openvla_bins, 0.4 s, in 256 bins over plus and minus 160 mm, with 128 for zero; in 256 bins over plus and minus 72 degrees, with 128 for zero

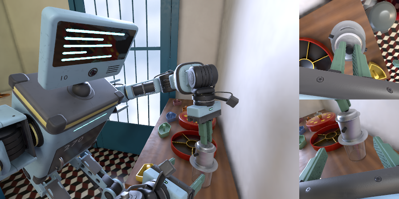R 102 204 433, 67 -8 74, 74 22 -64, 85. L 188 132 501, 12 98 17, -83 19 -53, 14. Base. Camera 472, -2 -94 -33

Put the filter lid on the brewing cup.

128 128 128 128 128 128 196 128 131 129 128 128 128 2 128 128 128
